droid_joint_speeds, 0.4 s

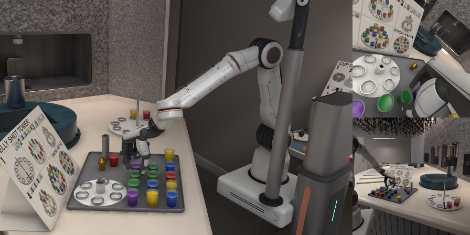R joints -73 11 112 -60 57 76, 327 497 74, 0 0 -100, 98 17 0, 29, tips 21 31 176, 22 103 178, 9 62 105, -14 57 94, -30 55 84. Torso joints 454. Camera -687 1247 719, 69 -64 -33, -66 -74 6

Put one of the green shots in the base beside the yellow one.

[0.00, 0.06, 0.05, -0.05, -0.09, 0.14, 0.84, 0.000, 0.011, 0.000, 0.000, -0.014, 0.000, 0.000, 0.000, 0.000, 0.000, 0.000, 0.000, 0.000, 0.000, 0.000, 0.000]
